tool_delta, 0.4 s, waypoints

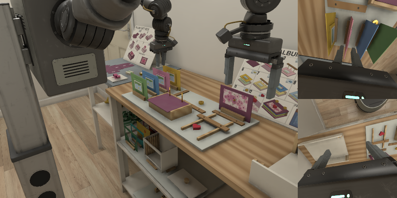R 236 226 548, 0 100 0, -54 0 84, 110. L 43 344 1207, -6 99 14, -86 2 -51, 24. Base. Camera 512, -2 41 91, 100 5 0

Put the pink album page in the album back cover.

R500500500 L505500543501501496500 B500500500
